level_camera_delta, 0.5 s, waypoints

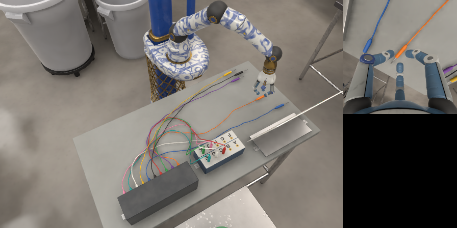R 459 1056 849, 4 99 -9, -57 10 82, 30, tips 0 -23 147, 20 11 146, -20 12 146. Base. Camera 2007, -3 83 56, 100 4 0

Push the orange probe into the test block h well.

R492535505500500500499t500500500i500500500m500500500 B500500500
